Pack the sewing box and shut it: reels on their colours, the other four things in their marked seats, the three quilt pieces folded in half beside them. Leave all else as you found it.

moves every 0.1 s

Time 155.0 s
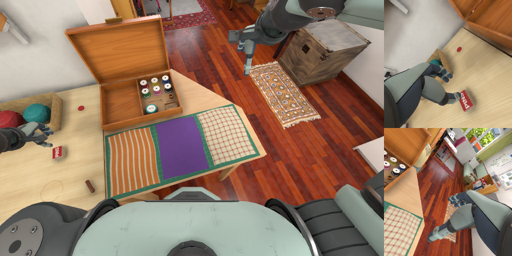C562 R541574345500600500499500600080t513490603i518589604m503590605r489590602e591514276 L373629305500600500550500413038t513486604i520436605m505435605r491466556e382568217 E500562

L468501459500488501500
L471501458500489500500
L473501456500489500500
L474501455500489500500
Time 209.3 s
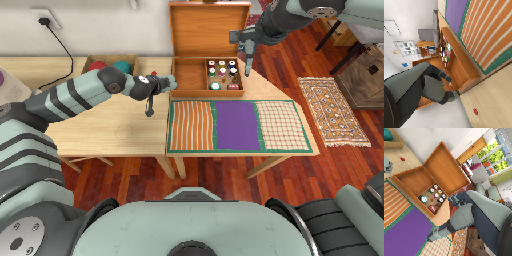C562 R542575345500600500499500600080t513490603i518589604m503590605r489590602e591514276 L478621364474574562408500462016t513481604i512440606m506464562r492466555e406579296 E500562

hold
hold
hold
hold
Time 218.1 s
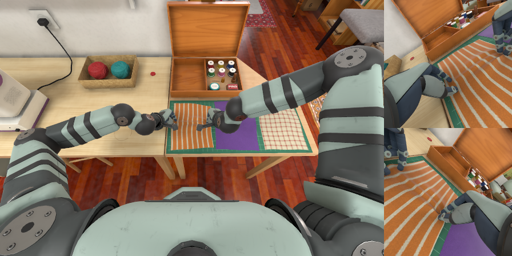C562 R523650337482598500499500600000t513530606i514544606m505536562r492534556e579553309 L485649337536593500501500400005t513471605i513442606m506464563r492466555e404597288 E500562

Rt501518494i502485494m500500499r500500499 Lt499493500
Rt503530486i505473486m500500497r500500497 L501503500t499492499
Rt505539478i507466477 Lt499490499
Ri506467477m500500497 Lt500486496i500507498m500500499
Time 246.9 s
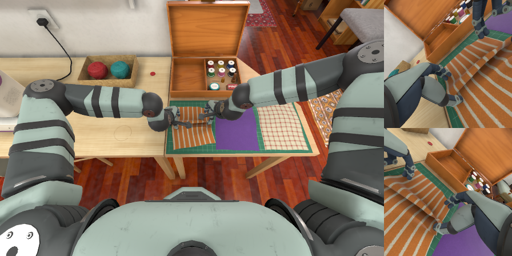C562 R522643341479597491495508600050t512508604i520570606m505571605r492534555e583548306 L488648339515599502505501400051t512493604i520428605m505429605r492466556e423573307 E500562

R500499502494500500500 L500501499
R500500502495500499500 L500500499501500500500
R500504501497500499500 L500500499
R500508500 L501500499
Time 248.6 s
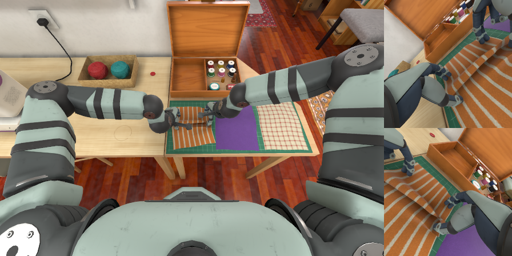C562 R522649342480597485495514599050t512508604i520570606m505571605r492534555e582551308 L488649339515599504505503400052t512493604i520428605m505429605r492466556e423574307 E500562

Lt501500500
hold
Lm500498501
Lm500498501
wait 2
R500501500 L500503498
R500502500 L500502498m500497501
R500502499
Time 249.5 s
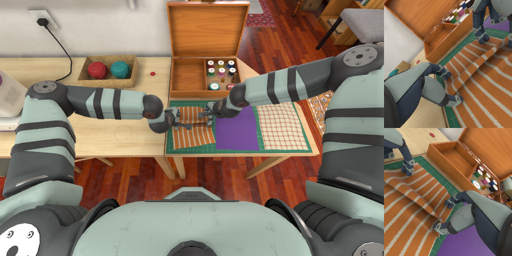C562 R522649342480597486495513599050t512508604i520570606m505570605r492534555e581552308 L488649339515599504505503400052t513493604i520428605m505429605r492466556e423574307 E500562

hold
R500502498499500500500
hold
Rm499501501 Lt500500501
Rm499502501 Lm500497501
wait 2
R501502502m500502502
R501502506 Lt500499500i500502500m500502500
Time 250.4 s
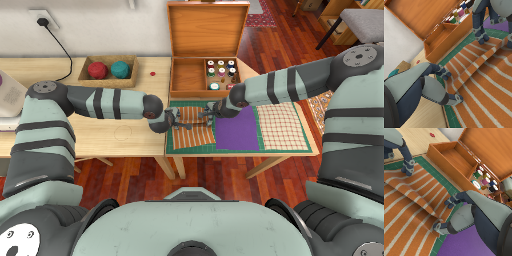C562 R522649343480597486495514599049t512508604i520570606m505569605r492534555e581552308 L488649339515599504505503400051t513492605i520428605m505428606r492466556e423574307 E500562

R500502509e499506502 Lt500493499i499505500m500505499r500500498
R499502512m500506501 L500502499t501487499i499507500m500508499
R499501514m500509502 Lt501488499i499506500r500500497
R499501513m500511501 Lt501490499i500504499m500505499
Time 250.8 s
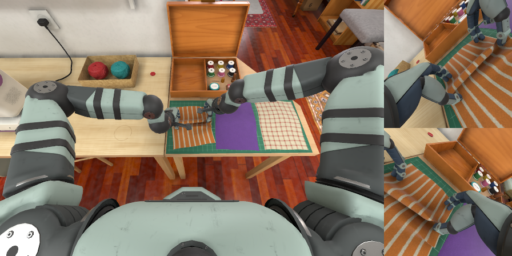C562 R522649348480597485495514599047t512508604i520570606m505565605r492534555e580553309 L488649339515599504505503400040t513488605i519435605m505435605r492466553e423574307 E500562

R500501508m500512501 L500501501t500493499i500504500m500504500r500500498
Rm500512501 Lt500496499r500500498
Rm500512501 Lr500500498
Lt500499500m500502500r500499499
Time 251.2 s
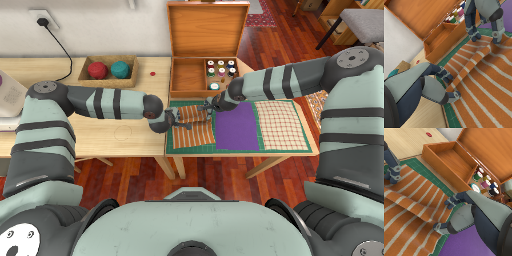C562 R522649349480597485495514599049t512508605i520570606m505569605r492534555e580553309 L488649339515599504505503400031t513483604i519439605m505438605r492466551e423574307 E500562

Rm500512501 Lr500499500
Lr500500501
Rm500511501 Li501501500r500500502
R500502501 Lt499501501
R500502504 L500501500t499507501i501494501m500495501r500500502
R499502506 L500501502t499518502i500483502m500483502r500501502
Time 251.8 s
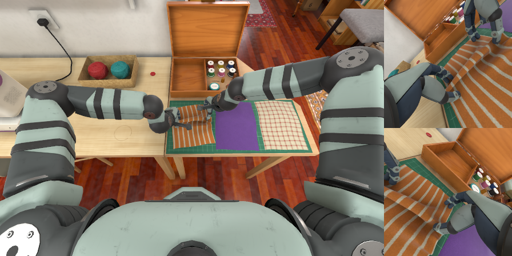C562 R522649350480597485495514599050t512508604i520570606m505571605r492534555e580553309 L488649339515599504505503400032t513483604i520438606m505438605r492466553e423574307 E500562

R499502507m500510502 L499501503t500525500i500475500m500475501r500501503
R499502508 L499502502t500526498m500477499
R499502507 L499503501t500523495i500490498
R500502507 L499502502t500515495m500491498
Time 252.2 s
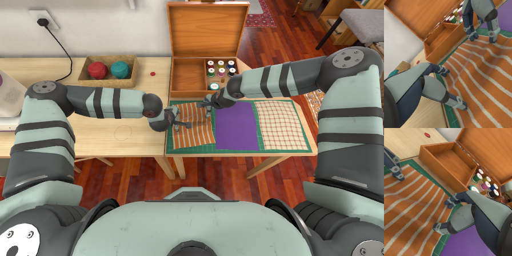C562 R521649353480597485495514599050t512508604i520570606m505570605r492534555e579554310 L488649341515599504505503400080t513508604i520414605m506414605r492467555e423574307 E500562

R500502507 L499501503t500506498m499494499
R500503507 L500500503t500498501
R499502506 L500500503t499495502
R499502506 L500500503
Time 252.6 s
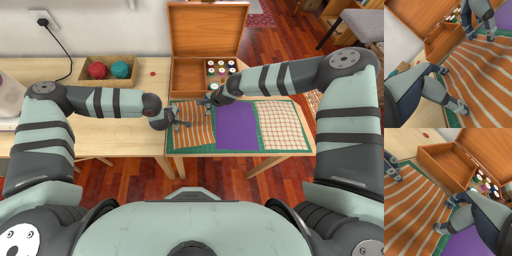C562 R521649356480597485495514599049t512508604i520570606m505569606r492534555e578554310 L487650342515599504505503400080t513512603i520413605m505409604r492467555e422574307 E500562

R500502506m501512501 L499500503t500497501m500501501
R500503505 L499500503t500495502i499502501m500504501
Rm500512500 Lt500490502i499505501m500507501r500500498
Lt500485503i499508502m500509501
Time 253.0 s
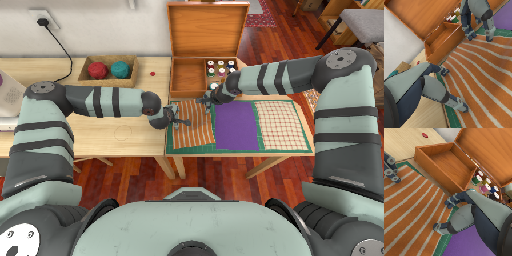C562 R521649358480597485495514599050t512508604i520570606m506570605r492534555e577555310 L487649343515599504505503400080t513508604i520416606m505412605r492467555e422574307 E500562

R500502501m500513501 L500501500t500490503i500504501m500506501r500500497
R501502501m500512501 Lt500496501i500498499m500503500
Lt499500500r500500498
Lt500501500r500500498
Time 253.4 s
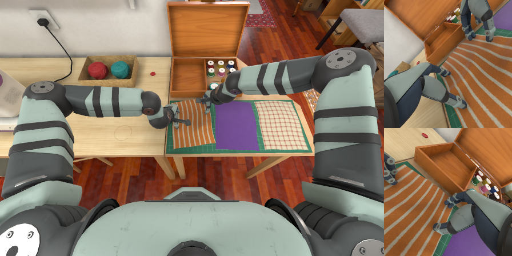C562 R521649358480597485495514599050t512508604i520570606m506572605r492534555e577555310 L487649343515599504505503400072t513503605i519422607m505416605r492467552e422574307 E500562

L500501500r500499498
R501500500 L500499499t500501500r500499500
R501497500 L500497499i501496498m500499500
R500494500m499509501 L501495499m500499500r500500502
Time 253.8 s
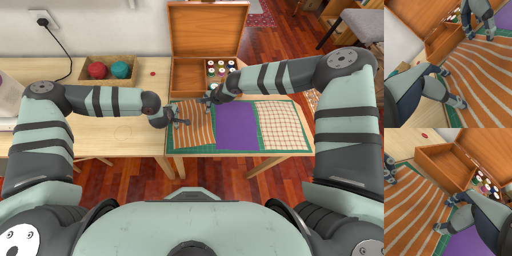C562 R521648357480597485495514599053t512508604i520570606m506577606r492534555e577554310 L487649343515599504505503400073t513504605i519422607m505416605r492466551e422573306 E500562

R500491500m499504500 L501493499t500501499
R500492499m500495500 Lt500504499i500491498m500497500r500501504
Rm500491499 L500497498
Rm500491499
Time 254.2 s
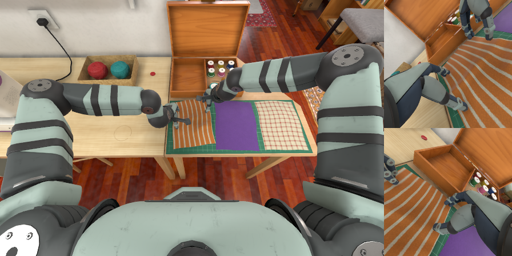C562 R521646357480597485495514599053t512508604i520570606m505576606r492534555e577552309 L487647343515599504505503400080t513508604i520416606m505414605r492467555e422572306 E500562

Lm500499500
R500500499t500501500m500499500 Lt500497501i500499500m500502500
R500500496501499500500t500502500i500498499m500497500 Lt500493501i500503500m500505500
R501499493502499501500t500503500i500500499m500498500 L501499498500499500500t500490500i500507500m500509500
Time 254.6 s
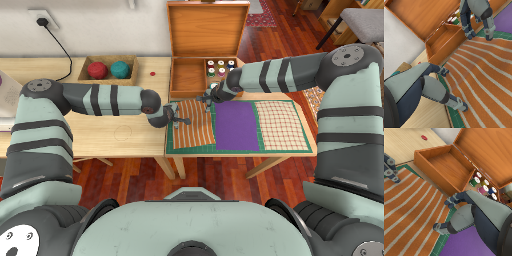C562 R521646357480597485495514599049t512508604i520570606m505571605r492534555e578552309 L487647343515599504505503400078t513506605i519415606m505415605r492467555e422572306 E500562

R502498490504498501500t501508500i500497500m500495500r500500498 L501499496500498500500t499489500i501510500m500510500
R502499487505497500500t500501500i500499500m500499500r500499500 L501498495500497500500t499491500i501510500m500511500
R502499485505497500500 L500498495500497500500t500496500i500510500m500507500
R502498484505497501500r500500501 L501498495500497500500t500496500i500503500m500505500
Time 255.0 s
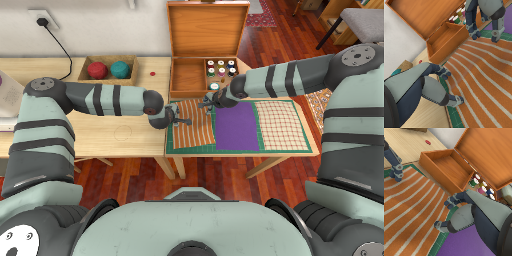C562 R521646352480598491491508599044t513512605i520568605m505568605r492533555e581551307 L487647341515599504509503400054t512494605i520428606m505427605r492467555e424572307 E500562

R502498484505497501500i500501500e513503496 L501498495499497500500t500497500i500503500m500504500
R502499485505497501500t500499500 L501498495499497500500t500497500
R502500486504497500500 L501498495500497500500t500500499i500500499m500501500
R502500486504497500500 L501499495500497500500t500495500i500502500m500503500r500500499
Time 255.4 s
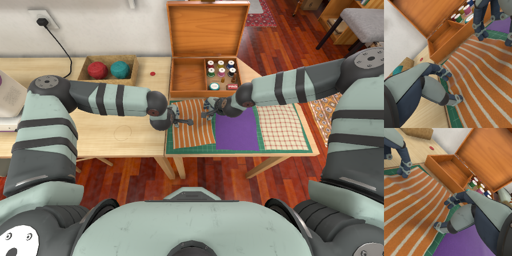C562 R522645346479598497486500599046t513510605i520569605m505569605r492534555e586552306 L488646340516599504514502401048t513491605i520430606m505431605r492467555e426571308 E500562

R501502488503498501500 L500501495t500499500i500501500m500501500r500499500e506496502
R500504491502499501500 L500502495t500499500e505493502
R500506495 L500502496m500499500r500500501e505493502
R500506497 L500502497e504495502
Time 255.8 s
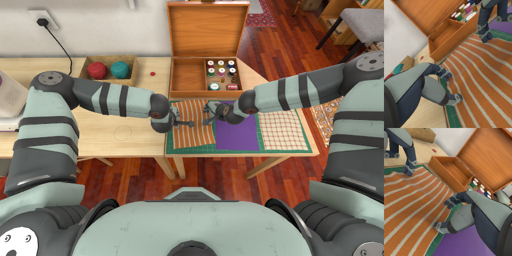C562 R523647343478598500484497599046t513510605i520569605m505569605r492534555e588553305 L488646338515599504515502401045t513490604i520431606m505432605r492466555e429568309 E500562

hold
hold
R500500499
hold
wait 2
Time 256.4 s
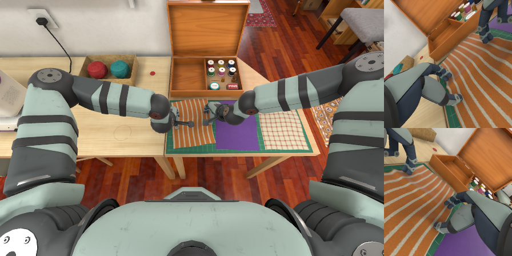C562 R523647343478598499485497599046t513510605i520569605m505569605r492534555e588554305 L488647338515599504515502401046t513490604i520431606m505431605r492466556e429567309 E500562

R500501499 L500501499
R500503499 L500503499
R500504499 L500504499
R499504499 L500503498
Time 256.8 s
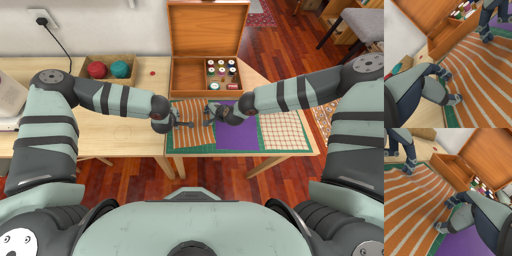C562 R523649343478598499485497599046t513510605i520569605m505569605r492534555e588554306 L488648338515599504515502401046t513490604i520431606m505431605r492466556e429568309 E500562

R499503499 L500502498
R500502499 L500502499
L500502499
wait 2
R500501498t500504500i500496500m500497500 L500502497t500496500i500503500m500503500
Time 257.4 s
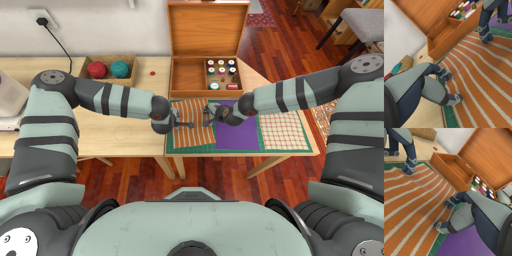C562 R523649343478598500485497599046t513510604i520569605m505569605r492534555e587555306 L488648338515599505515502401046t513490604i520431606m505431605r492466556e429568309 E500562

R500501496t500505500i500495500m500495500 L500501496t500495500i500505500m500505500
R500501495i500495500 L500501495t500495500i500505500m500505500
R501501495t500505500i500495500m500495500 L501502494t500495500i500505500
R501501495t500504500i500495500m500495500 L501502494t500496500i500506500m500505500
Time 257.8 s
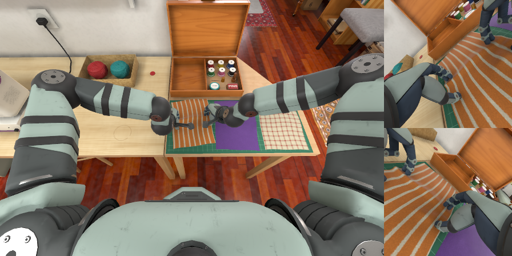C562 R523649342478598500485497599037t513514605i520563605m505566605r492534555e588555306 L488648337515599505515503401038t513485604i520437606m506432605r492466556e430568309 E500562

R501501495t500504500i500495500m500495500 L501501494t500496500i500506500
R500502495t500504500i500495500m500495500 L501502494t500496500i500506500
R500502495t500504500i500495500m500495500 L501502494t500496500i500506500m500505500e504497502
R501502494t500504500i500495500m500495500 L500502494t500496500i500507500m500505500e505493502
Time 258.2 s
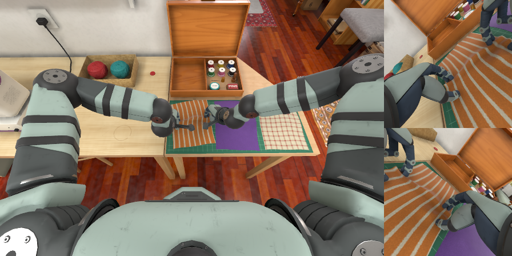C562 R523650341478598500485496599029t512518605i520557605m505564606r492534555e588555306 L488649336516599505515503401029t513480604i520443606m506435605r492466556e431568310 E500562

R501502494t500504500i500495500m500494500 L500502494t500496500i500507499m500505500e505493501
R501502494t500505500i500495500 L500502494t500496500i500507499m499505500e504497502
R500502493t500505500i500495500m499498499 L500502494t500496500i500506500e502500501
R500502493t500504500i500495500 L500502494t500496500i500505500m499503500e501502501
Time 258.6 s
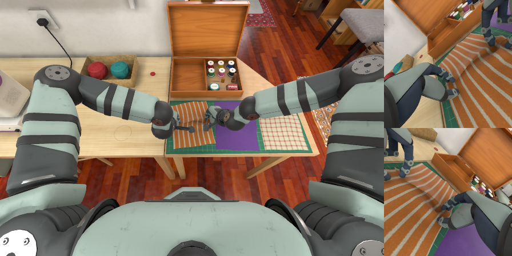C562 R523650339478598500485496599021t513524605i520551605m506563606r492534555e588555306 L488649334516599505515503401020t513476605i520451605m506436606r492466556e433566310 E500562

R501502494t500505500i500495500 L500502493t500496500i500505500m500501500e502503502
R501502494t500504500i500494500m500499500 L501502493t500496500i499506500e504499501
R501501494t500504500i500494500 L501502493t499496500i499505500m500501500e505496501
Rt500505500i500494499m500499500 Lt499496500i500506499m499501500e505495501
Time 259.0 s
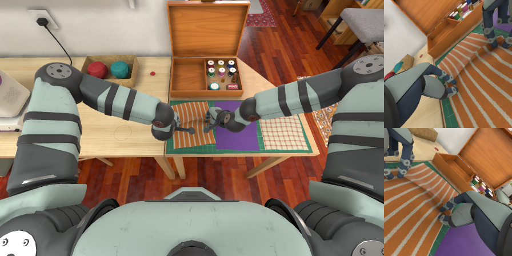C562 R524650338478598500485496599014t513529605i520545606m505566606r492534555e589555306 L489649333515599505515503401014t513471605i520457606m506433606r492466556e435564310 E500562

R500502496i500493498m500499500 L500502495t500496500i500505498
Rt500505500 Lt500495500m500501500
Rt500505500m500499500 Lt500495500m500501500
Rt500506500m500499500 Lt500495500
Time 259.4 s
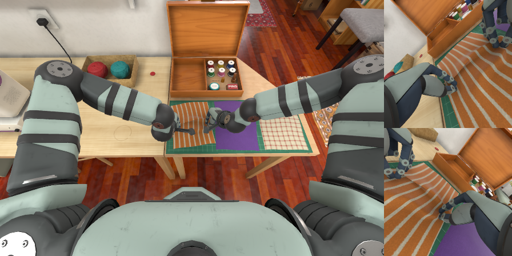C562 R523650337478598500485496599009t513532605i521540605m506567606r492534555e589555306 L489649332515599505515503401009t512467605i520460604m506430606r492466556e435563311 E500562

Rt500507499 Lt500494500m500501500
Rt500508499i498499500m500498500 Lt500493499
Rt501510497i498498499m500495499r500500499 Lt501493497i499501500m499504499r500500499
Rt502515495i497494498m500491499r500500497 Lt501486495i498505498m499508498r500500497
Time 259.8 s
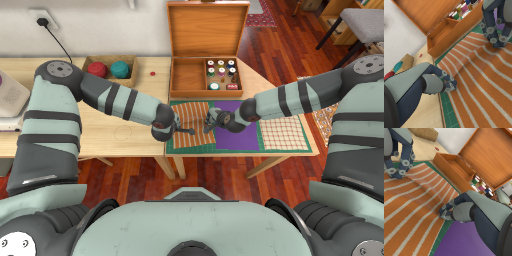C562 R523650337478598500485497599004t512537605i520541605m506566605r492534555e589555306 L489649332515599505515503401006t512463605i521459605m506429605r492466556e435563311 E500562

Rt502518493i497491496m499489498 Lt502483494i497508497m499511499
Rm499491498 Lm500510499
Rr500500498 Lt503490496r500500498
Rm500495499r500500498 Lt503491497i496507497m500507499r500500498
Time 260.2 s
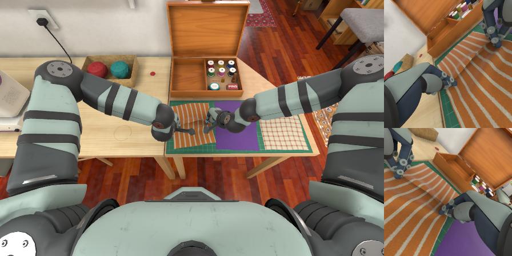C562 R523650337478598500485497599000t511546602i520537604m505560604r492534552e589555306 L489649332515599505515502401000t511453602i521461605m506437604r492466553e435563310 E500562

Ri497495498r500500498 Lr500500498
Rr500500498 Lr500500498
Rr500500498 Li498508496r500500498
Rr500500498 Lt505491496r500500498
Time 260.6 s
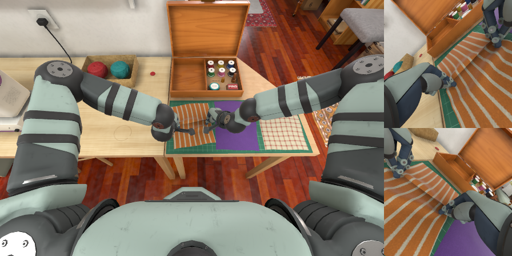C562 R523650337478598500485497599000t511546602i521537604m505560604r492534549e589555306 L489649332515599505515502401000t509453602i518461604m506439604r492466550e435563310 E500562

R500500499t503502500i498499500m500498500r500500499 L500501499t505498499i501503499m500501500r500500499
R500501500t502482504i502513503m500505501r500500503 L500501501t503519504i504484503m500495501r500500503
R500501501t502467503i501530502m500511501r500499505 L499501502t502538503i504468502m500488501r500501505
R500500502t502465501i501529501m500513501r500499505 L499501503t502540502i502470500m500486501
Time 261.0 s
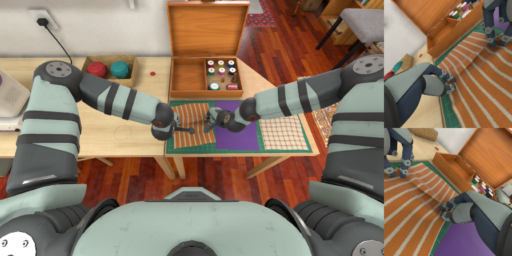C562 R524650338478598500485497599018t512530605i522555608m505566605r492533552e589555306 L488649333515599505515502401018t512471605i521446607m506433605r492467553e435563311 E500562

R499501502t502465499i499521499m500513501r500500504 L500501503t502536499i500475498m500486501r500500504
R499502502t501471497i498512498m500506500 L500502503t501529497i497477496m499491500r500499502
R499501501t500477496m500502500 L499502501t501523496i498492498m499494500
R499501501t500484496m500501500 L499501502t500514497i499498500
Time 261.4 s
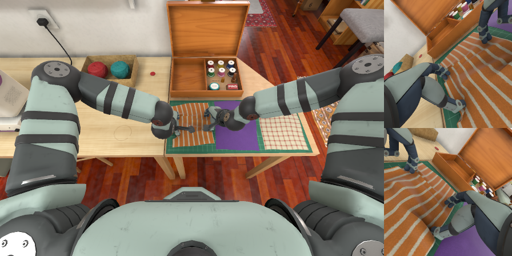C562 R523650339478598500484497599059t514500603i520571606m505573605r492533555e588555306 L488649334516599504515502401065t513502603i520423604m505426604r492466555e434563310 E500562

R499501503t499500500i500499500m500499500 L499501503t500499500i500501501m500494501
R499501504t500520503i500493500m500494500r500501498 L499501504t499491503i500505501m500500501
R499501504t501533501i499487499m500490499r500500497 L499501504t500479503i500510500m500507500r500500498
R499500503t501533497i499487498m499489498 L499501504t501471500i499514500m500513499
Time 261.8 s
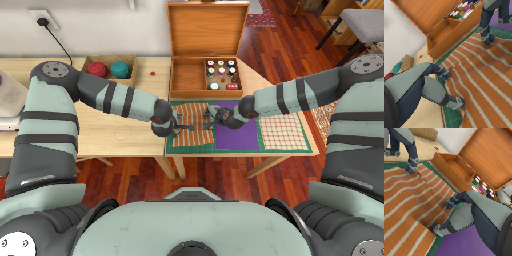C562 R523650340478598499484498599040t514511605i519563605m505564604r492534553e588555307 L488649336515599505515502401051t513494605i520431605m505428605r492466554e433563311 E500562

R499501504t501525497i499492499r500500498 L499502503t501475498i499512499m500512498r500500497
R499501504t499488501i501511501m500509502r500500503 L498502503t500485498m500509499
R499499503t499478502i501515501m501514502 L498501504i500505499m500506500r500500498
R499499502t499479502m501517503 L499501504t500497499i501504500m500504501r500500498
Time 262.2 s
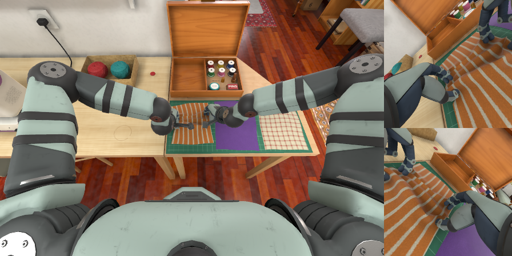C562 R523650342478598500485497599042t514514604i520570605m505569605r492534555e587555306 L488649338515599504515502401024t513479603i519442604m505441603r492466552e432563310 E500562

R499501501t499484500m500512501 L499500503t500501500r500500498
R499501501t499488499i500501500m500508500 L499500503r500500498
R500501502t499490499m500506500 L499501503t499501501r500499499
R500501502 L500500503t499501501i500500501
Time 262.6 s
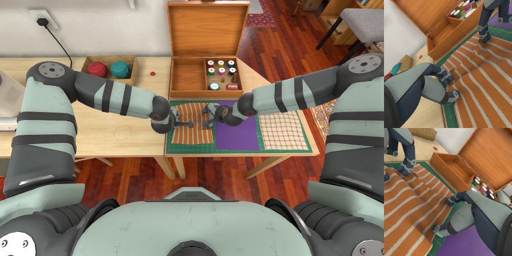C562 R523650343478598500484497599060t513502604i520573605m506576605r492534556e587555307 L487649339515599504515502401025t513481604i520444604m505444604r492466550e432563310 E500562

Rt499496500m500502501 L500501502r500499501
Rt499499500 L500501501i500501500m500500501r500500502
R499501500t499501500m499501501 Li500501500r500501503
Rt500504500m499500500
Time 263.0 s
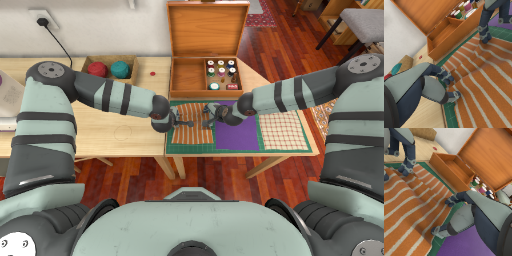C562 R522650344478598500485497599060t512501604i520573605m505575605r492534556e587555307 L487649340516599504515502401026t513483605i520445605m505444604r492466552e432563310 E500562

Rt500505500
Rt501505500 Lr500500501
Rt501505501m500500501
R500500500t500505501m500499501 Lt500493499i500502500m500502500
R500498500t500505501 Lt501488498i500504499m500504499r500499498
R500497499m500498500 Lt501487498i499505499m500505499r500500498
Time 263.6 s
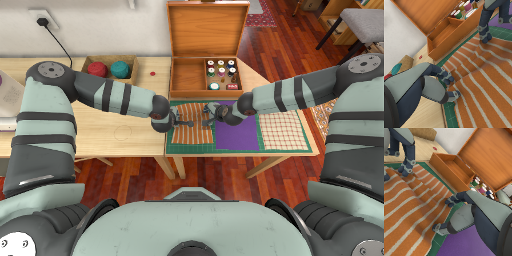C562 R523650344478598500484497599054t513507605i520573605m505574606r492534556e587555307 L487649340515599504515502401021t513479604i520447605m505444604r492466553e432563310 E500562

R500496499t500501500 Lt500493498r500500498
Rt500499499 Lt500499500i500501500m500502500r500500498
Rt500498500 Lt499503501r500500498
Lm500501501r500499499
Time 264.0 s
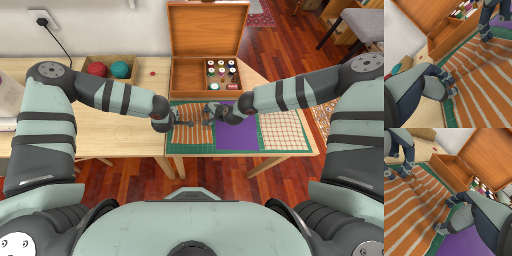C562 R523649343478598499485497599053t513507605i520573605m505573605r492534556e587554306 L487649340515599505515502401013t513474603i519450604m505447604r492466550e432563309 E500562

R499499499t500499500 Lt500503501
Lr500500501
Li500500501r500501502
Lr500501503
Rt500502500i500497500m500497500 Lt500501500
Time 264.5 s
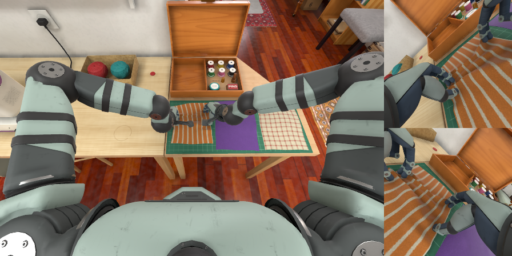C562 R522649343478598499485497599054t513506604i520573605m505573605r492534556e587554306 L487649340515599505515502401015t513476604i520450605m505447605r492466552e432563309 E500562

Rt500506500i500493500m500494500
R499499500t500509500i500490500m500491500 Lr500500501
R498499500t500506500i500495500m500495500
Rt500504500i500495500m500495500 Lr500500501
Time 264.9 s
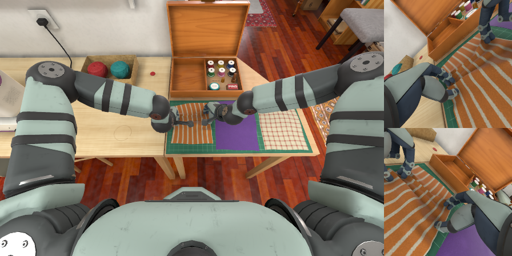C562 R522649344478598499485497599039t513513605i520564605m505565606r492534556e586554306 L487649340515599505515502401015t513476604i520450605m505447605r492466553e432563309 E500562

R499500499t500503500m500496500
R499500499t500501500i500499500m500499500
R499500499t501510498i499495499m500495498r500500499
R499501499t500501500i500499500m500499500r500500499
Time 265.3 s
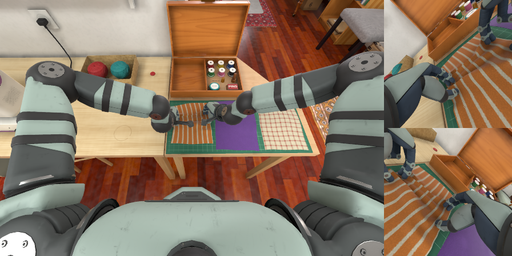C562 R522649344478598499484497599032t513517604i520561605m505562605r492534556e586554306 L487649340515599505515502401015t513476604i520450605m505447605r492466554e432563309 E500562

R500502499t500505499i500497500m500496499
R500502499t499498501i500502501m500501501r500500501
R500502500r500500501
R500502500
